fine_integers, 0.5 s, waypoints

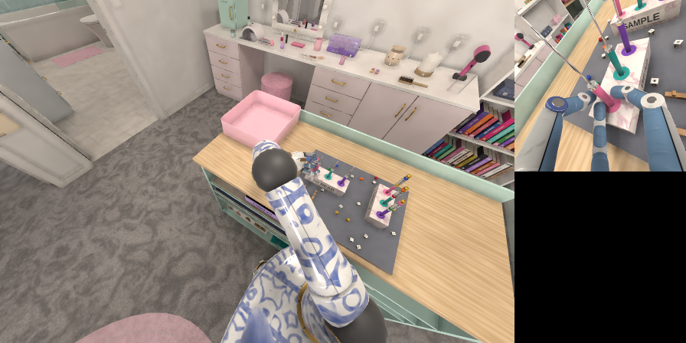R 528 222 78, 55 -71 -43, -61 1 -79, 17, tips 0 -15 147, 24 11 146, -8 3 143. Base. Camera -1 190 715, 47 31 -83, 55 -83 0
52834,22150,7807,-14097,21737,-16227,1715,0,-1486,14696,2410,1131,14605,-757,329,14312,0,0,0

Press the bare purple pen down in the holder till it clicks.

51141,25830,9623,-14102,21737,-16264,2323,0,-1502,14693,2428,1360,14608,-1316,810,14718,-7,29,5
